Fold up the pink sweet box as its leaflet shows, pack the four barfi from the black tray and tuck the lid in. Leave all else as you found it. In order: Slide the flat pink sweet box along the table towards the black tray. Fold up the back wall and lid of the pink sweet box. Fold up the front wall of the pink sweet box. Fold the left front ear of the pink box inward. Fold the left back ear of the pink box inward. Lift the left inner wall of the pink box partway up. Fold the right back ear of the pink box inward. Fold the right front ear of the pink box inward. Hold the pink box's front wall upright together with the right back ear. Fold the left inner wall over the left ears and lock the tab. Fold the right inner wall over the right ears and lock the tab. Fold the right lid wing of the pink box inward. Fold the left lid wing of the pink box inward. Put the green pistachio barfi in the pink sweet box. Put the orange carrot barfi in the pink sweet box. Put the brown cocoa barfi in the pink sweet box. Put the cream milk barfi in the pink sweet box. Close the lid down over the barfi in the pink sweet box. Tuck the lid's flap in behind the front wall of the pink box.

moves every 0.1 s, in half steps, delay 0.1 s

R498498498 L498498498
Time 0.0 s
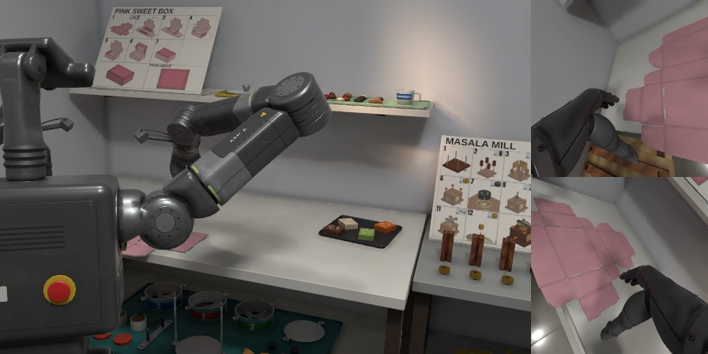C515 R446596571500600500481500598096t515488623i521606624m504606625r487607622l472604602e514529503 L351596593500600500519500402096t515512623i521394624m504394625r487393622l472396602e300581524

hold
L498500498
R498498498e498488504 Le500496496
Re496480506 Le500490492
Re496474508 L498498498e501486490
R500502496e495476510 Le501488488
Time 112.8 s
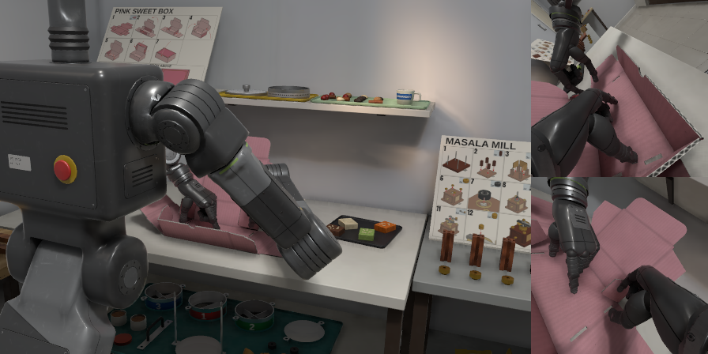C515 R489618593488595528491471595022t515521624i515573626m506543575r490540566l478539560e519592482 L455629596502600503409501541070t514512622i515397624m506457574r490460566l479461560e360568586

R470512528487534487500
R476510529485530489500
R482510529488520493500
R489510523494512498500i499501500
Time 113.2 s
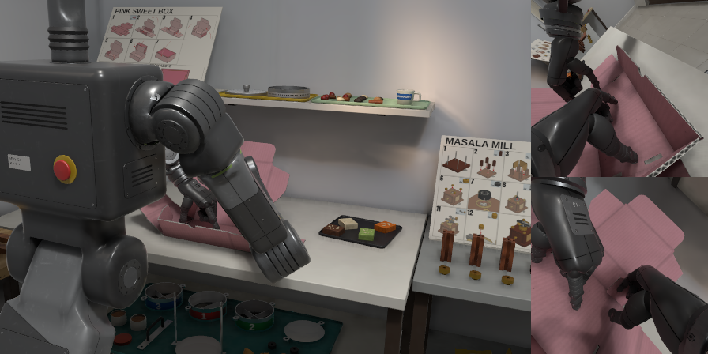C515 R484621597502598521510479597022t515521624i516573626m506543575r490540566l478539560e506599491 L455629596502600503409501541070t514512623i515397624m506457574r490460566l479461560e360568586

R495506514496506500500
R498500502 Lt502496501
R499492488498498500500
R496482472498494500500
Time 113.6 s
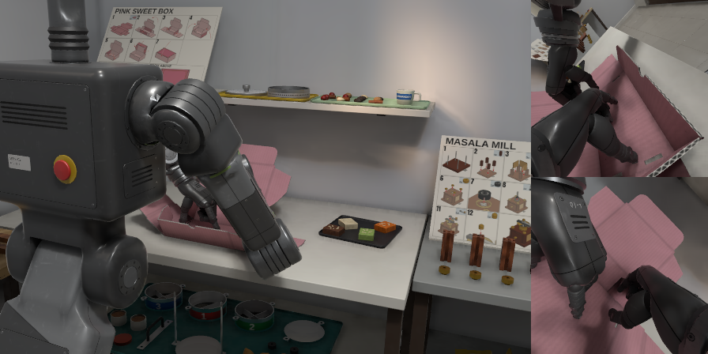C515 R483622599503598519513481597022t515521624i515573626m506544575r490540566l478539560e502599495 L455629596502600503409501541070t515512623i515397624m506457574r490460566l479461560e360568587

R493466452498492500500
R492454433498488500500i500500499
R498446422502482500500
R509446414506478498500i500499500
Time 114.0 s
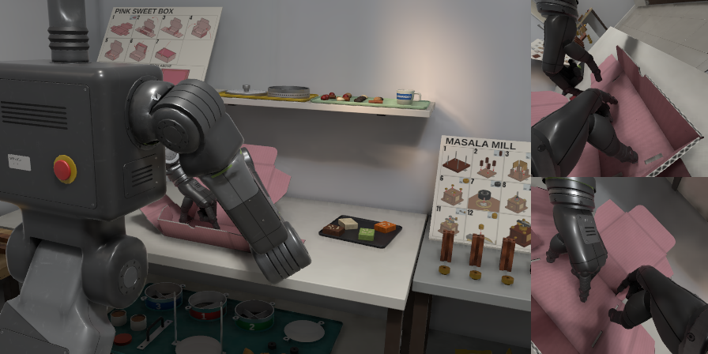C515 R482614589502598518507482598022t515521624i515573625m506544575r490540566l478539560e506599489 L455629596502600503409501541070t515512623i515397624m506457574r490460566l479461560e360568587

R518458403508474496500
R520476395508472496500
R518492391506472496500
R516500389504474496500
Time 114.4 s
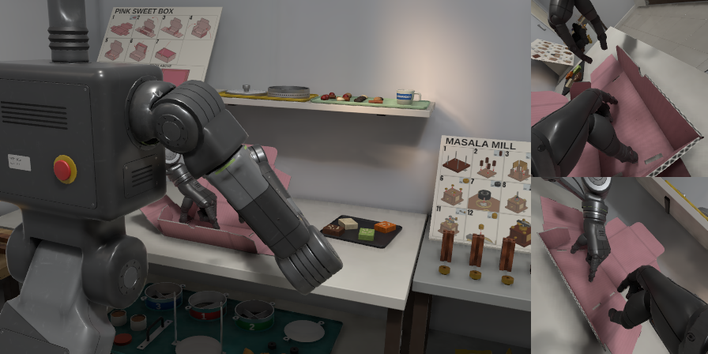C515 R485607569500597524489476596022t515521624i515573626m506544575r490540566l478539560e518594471 L455629596502600503409501541070t515512623i515397624m506457574r490460566l479461560e360568587

R512508395504474498500
R507520404504474498500
R502544430502476498500
R502564460502482502500
